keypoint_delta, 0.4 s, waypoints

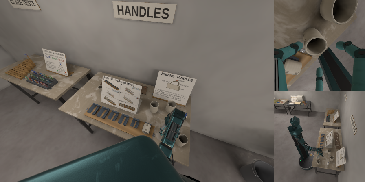R 235 753 259, -6 94 -33, -17 -34 -92, 94, tips 0 -55 152, 48 27 152, -48 28 152. Base. Head 70 48. Camera 884, 0 74 67, 100 0 0

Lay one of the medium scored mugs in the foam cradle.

R493526500499494485532505512t500508500i490494500m510494500 B500500500 E500500
